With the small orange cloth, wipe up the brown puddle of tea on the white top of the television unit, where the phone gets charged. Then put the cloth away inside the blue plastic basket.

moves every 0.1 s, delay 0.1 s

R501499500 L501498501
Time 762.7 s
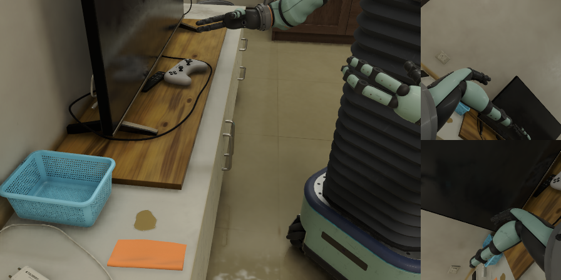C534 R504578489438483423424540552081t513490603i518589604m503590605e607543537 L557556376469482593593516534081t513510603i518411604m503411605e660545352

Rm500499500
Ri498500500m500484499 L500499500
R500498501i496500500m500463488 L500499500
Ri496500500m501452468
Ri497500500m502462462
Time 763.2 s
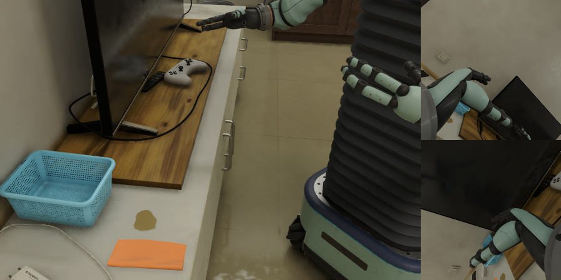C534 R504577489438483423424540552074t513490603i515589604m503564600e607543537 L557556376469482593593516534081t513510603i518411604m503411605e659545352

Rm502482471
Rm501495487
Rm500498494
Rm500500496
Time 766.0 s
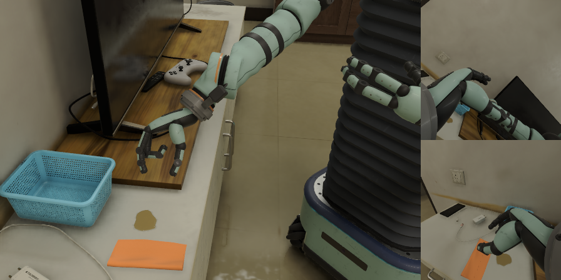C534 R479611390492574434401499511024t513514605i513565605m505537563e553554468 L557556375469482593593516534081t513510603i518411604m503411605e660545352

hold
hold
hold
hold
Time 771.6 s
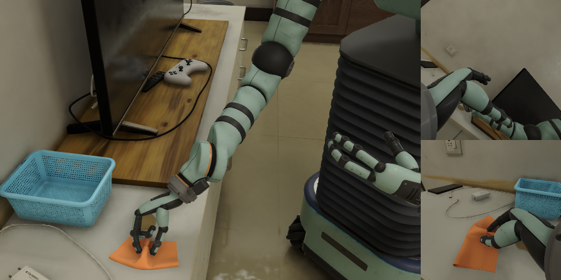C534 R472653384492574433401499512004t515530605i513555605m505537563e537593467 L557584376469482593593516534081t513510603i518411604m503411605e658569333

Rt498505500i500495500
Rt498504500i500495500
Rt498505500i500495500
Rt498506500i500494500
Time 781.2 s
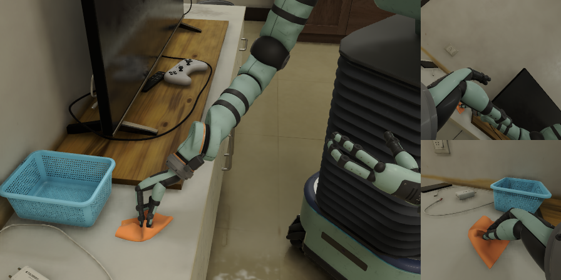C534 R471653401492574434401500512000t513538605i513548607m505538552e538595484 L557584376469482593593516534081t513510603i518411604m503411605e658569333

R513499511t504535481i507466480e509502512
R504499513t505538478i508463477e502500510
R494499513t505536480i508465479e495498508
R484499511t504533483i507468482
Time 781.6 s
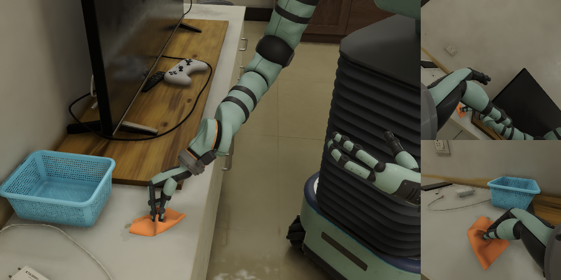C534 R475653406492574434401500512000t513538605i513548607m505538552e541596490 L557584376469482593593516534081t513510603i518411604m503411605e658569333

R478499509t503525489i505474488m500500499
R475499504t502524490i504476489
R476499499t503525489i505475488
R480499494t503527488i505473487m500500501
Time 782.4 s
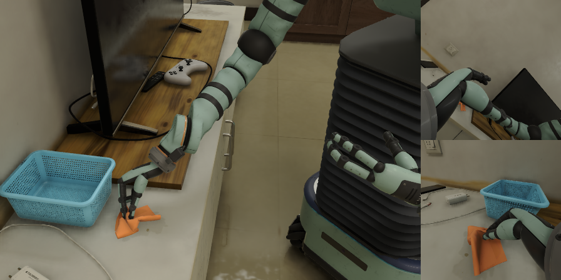C534 R461651405492574434401500512000t513537605i513548607m505538553e530592486 L557584376469482593593516534081t513510603i518411604m503411605e658569333

R499461501e490493516
R500458501t502525489i505476489e488491516
R499458500t503528487i506473487
R496458501t503532484i506470484
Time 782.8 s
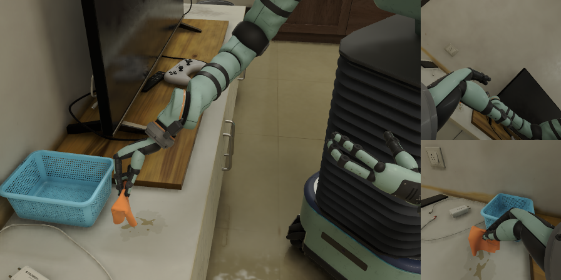C534 R460634405492575434401500512000t513537605i513548606m505538553e527589493 L557584376469482593593516534081t513510603i518411604m503411605e658569333

R494461501t504534481i507467481
R496476501t505537479i508464478
Rt505536480i508465479
R500498500t503529486i506472486m500500499
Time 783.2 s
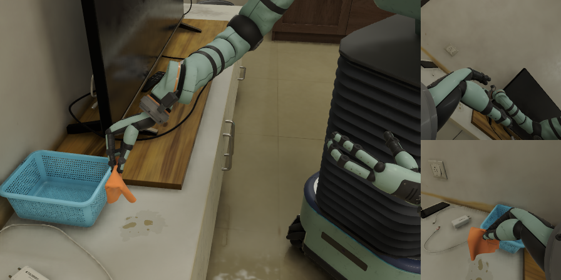C534 R458621405492575434401500512000t513538605i513548606m505538553e523587496 L557584376469482593593516534081t513510603i518411604m503411605e658569333

Rt502521491i504479491
Rt502521492
hold
hold
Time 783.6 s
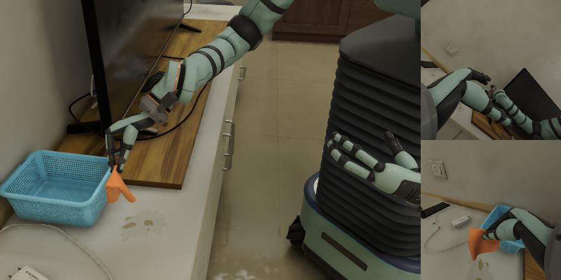C534 R458621405492574434401500512000t513537605i513548607m505538552e523587496 L557584376469482593593516534081t513510603i518411604m503411605e658569333

hold
Rm500499500
hold
hold
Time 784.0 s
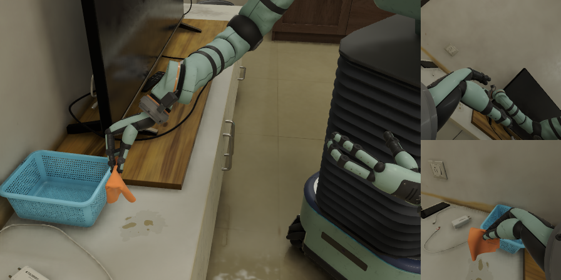C534 R458621405492574434401500512000t513537605i513548607m505539552e523587496 L557584376469483593593516534081t513510603i518411604m503411605e658569333

hold
hold
hold
hold
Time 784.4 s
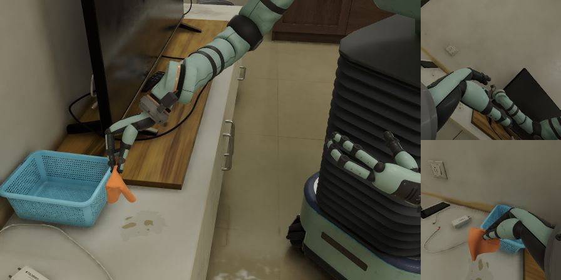C534 R458621405492574434401500512000t513537605i513548607m505538552e523587496 L557584376469483593593516534081t513510603i518411604m503411605e658569333

hold
hold
hold
hold
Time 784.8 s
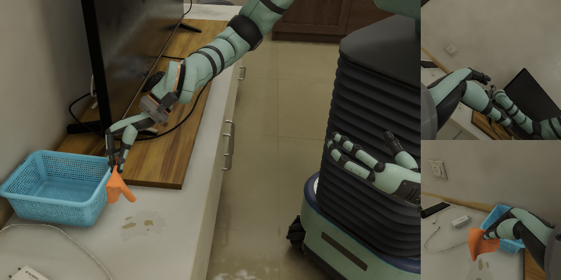C534 R458621405492574434401500512000t513537605i513548607m505538552e523587496 L557584376469482593593516534081t513510603i518411604m503411605e658569333

hold
hold
hold
hold
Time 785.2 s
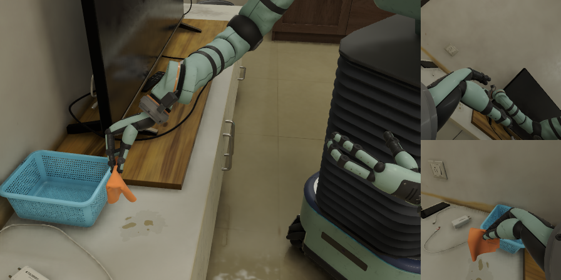C534 R458621405492574434401500512000t513537605i513548607m505538552e523587496 L557584376469482593593516534081t513510603i518411604m503411605e658569333

hold
hold
hold
hold
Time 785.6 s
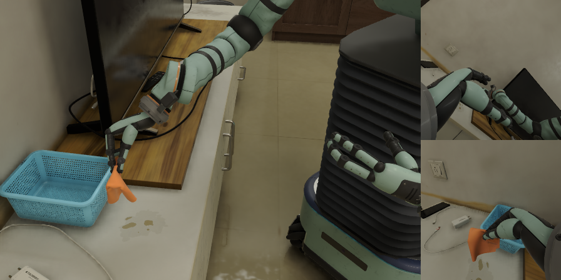C534 R458621405492574434401500512000t513537605i513548607m505538552e523587496 L557584376469483593593516534081t513510603i518411604m503411605e658569333

hold
hold
hold
hold
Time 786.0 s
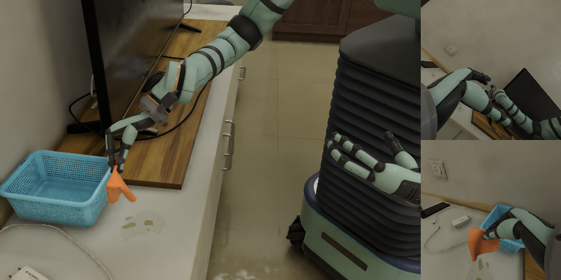C534 R458621405492574434401500512000t513537605i513548607m505538552e523587496 L557584376469482593593516534081t513510603i518411604m503411605e658569333

hold
hold
hold
hold
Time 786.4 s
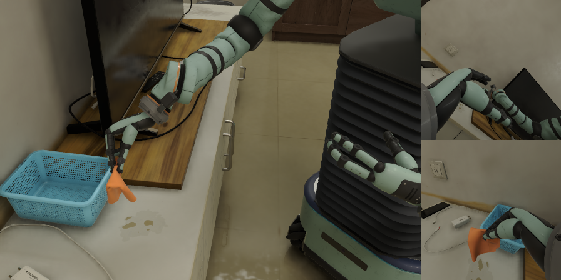C534 R458621405492574434401500512000t513537605i513548607m505538552e523587496 L557584376469483593593516534081t513510603i518411604m503411605e658569333

hold
hold
hold
hold
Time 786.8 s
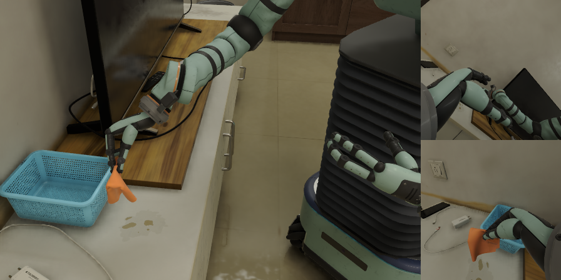C534 R458621405492574434401500512000t513537605i513548607m505538552e523587496 L557584376469482593593516534081t513510603i518411604m503411605e658569333

hold
hold
hold
hold
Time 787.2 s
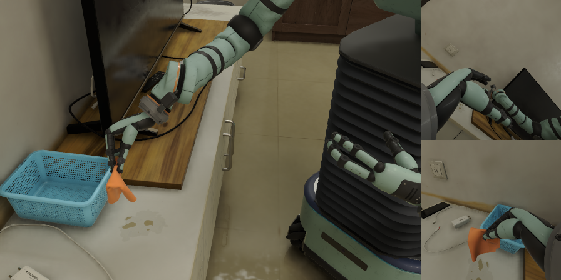C534 R458621405492574434401500512000t513537605i513548607m505538552e523587496 L557584376469482593593516534081t513510603i518411604m503411605e658569333

hold
hold
hold
hold
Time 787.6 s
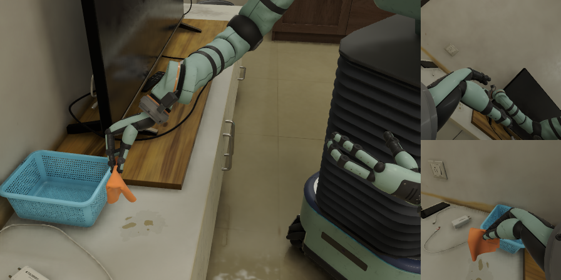C534 R458621405492574434401500512000t513537605i513548607m505538552e523587496 L557584376469482593593516534081t513510603i518411604m503411605e658569333

hold
hold
hold
hold
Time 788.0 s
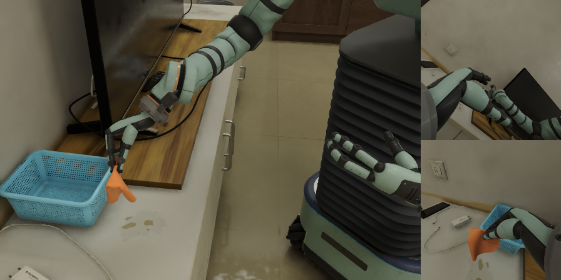C534 R458621405492574434401500512000t513537605i513548607m505538552e523587496 L557584376469482593593516534081t513510603i518411604m503411605e658569333

hold
hold
hold
hold
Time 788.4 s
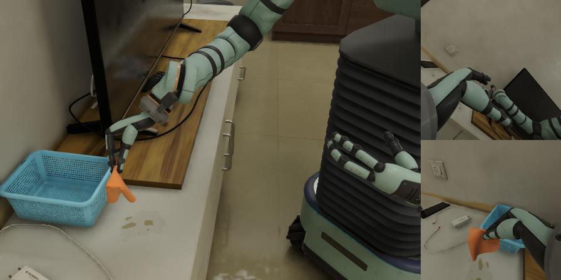C534 R458621405492574434401500512000t513537605i513548607m505538552e523587496 L557584376469482593593516534081t513510603i518411604m503411605e658569333

hold
hold
hold
hold
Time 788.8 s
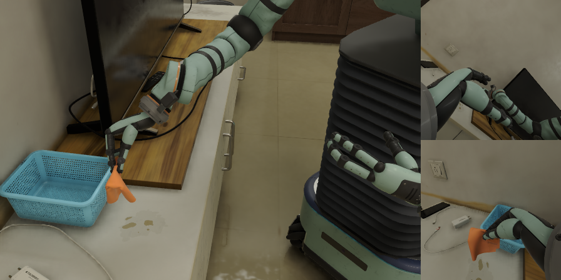C534 R458621405492574434401500512000t513537605i513548607m505538552e523587496 L557584376469482593593516534081t513510603i518411604m503411605e658569333

hold
R502511500499505500500
R505525498498510500500
R507534497497512501500t502523490i504477490e523516476
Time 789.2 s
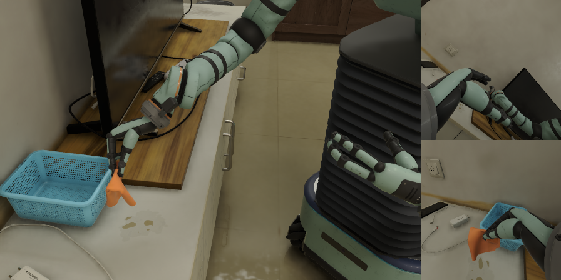C534 R458625405489574433401500517000t513537605i513548607m505538552e525588495 L557584376469483593593516534081t513510603i518411604m503411605e658569333

R509539497498512501500t502526488i505474488e523513475
R516539497499508501500t503530486i506471485e523511479
R524537498t503533483i506468482
R528531499t503531484i506469483
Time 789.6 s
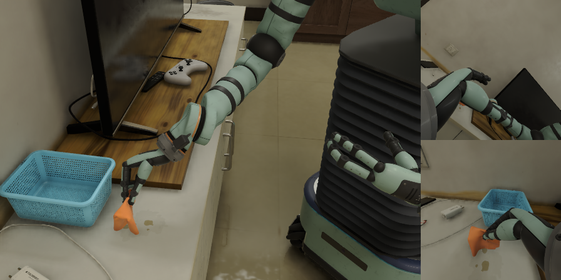C534 R464643404479572434405500530000t513538605i513548606m505538552e535594486 L557584376469483593593516534081t513510603i518411604m503411605e658569333

R528523498500500500500t502524489i504476489
R525516499t502521492i504479492
R519509500
R507503504i503479491
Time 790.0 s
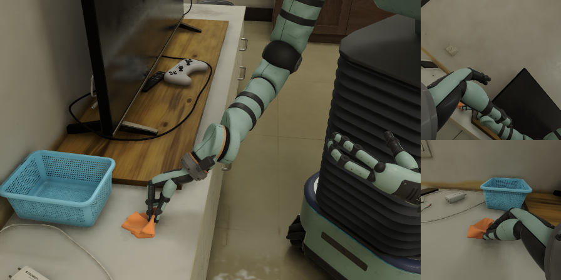C534 R475652403479572434405500530000t513537605i513548607m505538552e545597484 L557584376469482593593516534081t513510603i518411604m503411605e658569333

R494500508
R483499508
R476498506i503479491e478494498
R473498504e475493495
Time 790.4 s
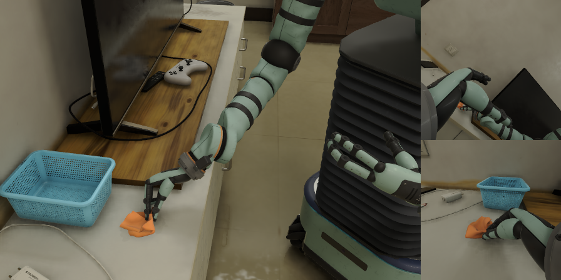C534 R471653405479572434405500530000t514537605i515548607m505538552e544597484 L557584376469482593593516534081t513510603i518411604m503411605e658569333

R473497501
R477498497
R482498494
R495498491
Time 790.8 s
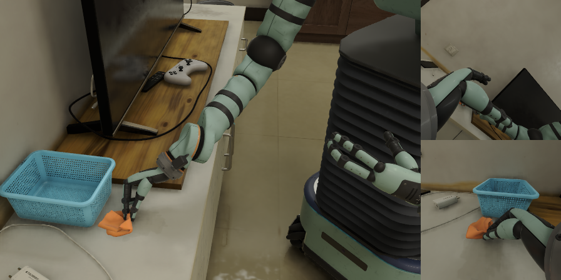C534 R460653405479572434405500530000t513537605i513548606m505538552e535594481 L557584376469482593593516534081t513510603i518411604m503411605e658569333

R509498490
R519498493
R524498497
R524499501t502523491i504477490
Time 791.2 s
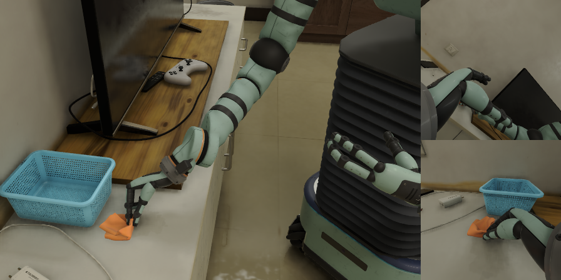C534 R465653401479572434405500530000t513537605i513548607m505538552e537595479 L557584376469482593593516534081t513510603i518411604m503411605e658569333

R519497504t503526488i505474487e511504509
R511488503t503530486i506471485e504501510
R503477502t504533483i506468482
R498466501t503526488i505474488
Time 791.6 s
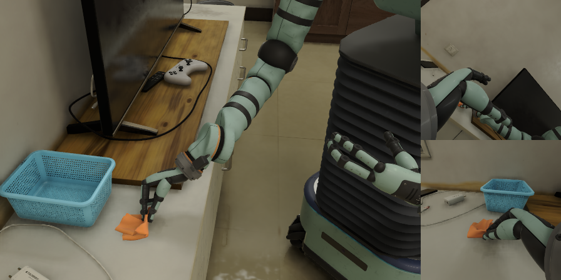C534 R471650402479572434405500530000t513538605i513548606m505538552e542597483 L557584376469482593593516534081t513510603i518411604m503411605e658569333

R494457502t502523490i504477490
R489455503t503526488i505474488e488496509
R484457504t503530486i506471485
R477462506t504533483i507468482
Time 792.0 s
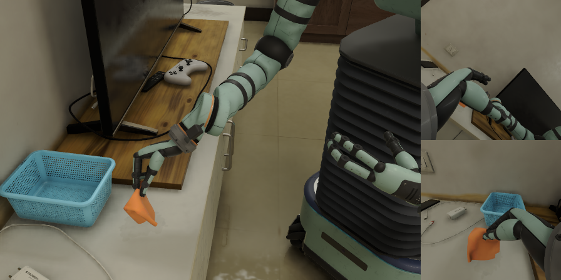C534 R467632403479572434405500530000t513538605i513548607m505538552e540596488 L557584376469482593593516534081t513510603i518411604m503411605e658569333

R473468507t503526488i505474488
R482480504t502521491i504479491
R494492502
hold
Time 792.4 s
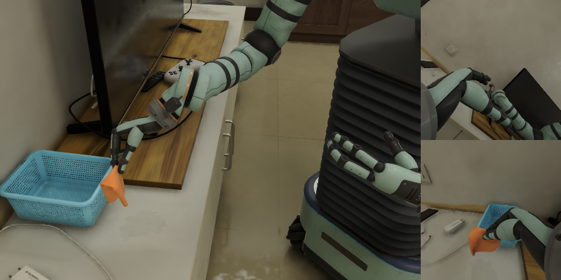C534 R459621405479572434405500530000t513537605i513548606m505538552e533593489 L557584376469482593593516534081t513510603i518411604m503411605e658569333

hold
hold
hold
hold
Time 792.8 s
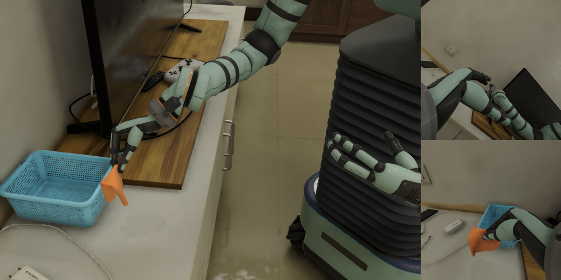C534 R459621405479572434405500530000t513537605i513548606m505538552e533593489 L557584376469482593593516534081t513510603i518411604m503411605e658569333

hold
hold
hold
hold
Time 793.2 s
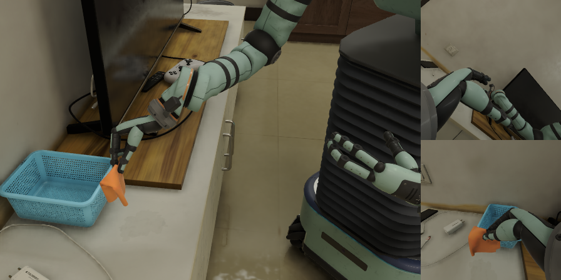C534 R459621405479572434405500530000t513537605i513548606m505538552e533593489 L557584376469482593593516534081t513510603i518411604m503411605e658569333

hold
hold
hold
hold
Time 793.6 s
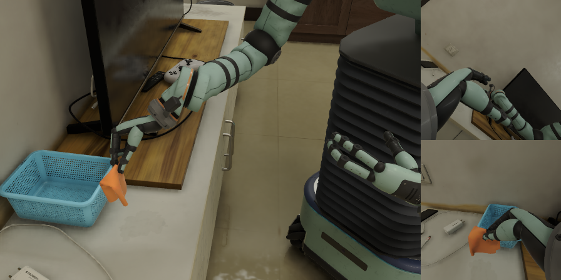C534 R459621405479572434405500530000t513537605i513548606m505538552e533593489 L557584376469482593593516534081t513510603i518411604m503411605e658569333

hold
hold
hold
hold
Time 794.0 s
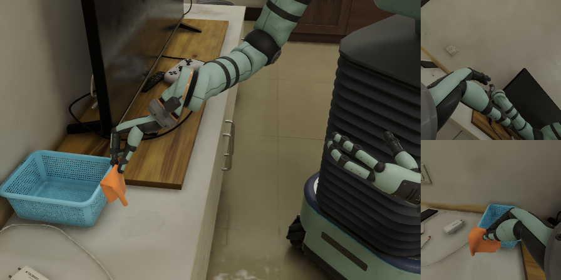C534 R459621405479572434405500530000t513537605i513548606m505538552e533593489 L557584376469482593593516534081t513510603i518411604m503411605e658569333

hold
hold
hold
hold
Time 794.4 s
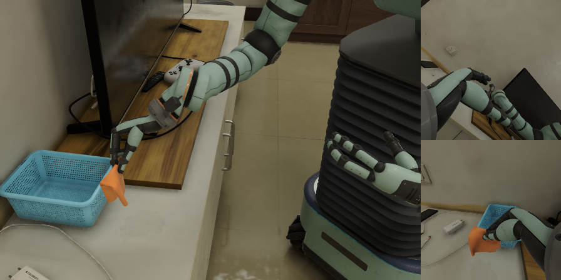C534 R459621405479572434405500530000t513537605i513548606m505538552e533593489 L557584376469482593593516534081t513510603i518411604m503411605e658569333

hold
hold
hold
hold
